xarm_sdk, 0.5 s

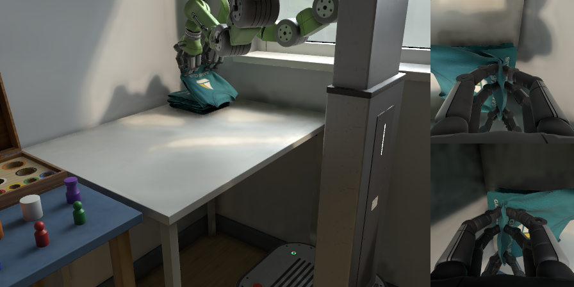R 634 -194 164, 39 13 -91, -92 -2 -39, 1, tips 20 -5 146, 18 12 147, -18 8 148, -18 -9 148. L 632 -65 165, 39 -12 -91, 92 1 40, 1, tips 16 5 146, 18 -12 146, -18 -8 147, -18 9 148. Base. Camera -484 1065 455, 61 -71 -36, -76 -65 -3
right.set_servo_cartesian([633.8, -194.1, 163.5, -156.8, 6.5, -86.0])
right.set_gripper_position(7)
right.move_thumb(19.9, -5.2, 146.4)
right.move_index(18.4, 11.8, 146.6)
right.move_middle(-18.4, 7.9, 147.7)
right.move_ring(-18.4, -8.5, 148.2)
left.set_servo_cartesian([632.4, -65.3, 165.3, 156.6, 6.4, 88.1])
left.set_gripper_position(9)
left.move_thumb(16.2, 4.9, 146.2)
left.move_index(18.4, -12.4, 145.8)
left.move_middle(-18.4, -8.4, 146.7)
left.move_ring(-18.4, 8.7, 147.9)
base.move(0.0, 0.0, 0.0)

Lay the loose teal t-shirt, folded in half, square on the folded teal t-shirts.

right.set_servo_cartesian([659.8, -194.2, 142.5, -156.9, 6.6, -86.1])
right.set_gripper_position(0)
right.move_thumb(18.2, 28.0, 122.8)
right.move_index(18.4, -34.5, 111.2)
right.move_middle(-18.4, -40.7, 107.0)
right.move_ring(-18.4, 41.4, 106.6)
left.set_servo_cartesian([659.1, -65.6, 144.4, 156.4, 6.6, 88.2])
left.set_gripper_position(0)
left.move_thumb(18.1, -28.0, 122.8)
left.move_index(18.4, 33.1, 111.9)
left.move_middle(-18.4, 38.7, 108.2)
left.move_ring(-18.4, -40.0, 107.1)
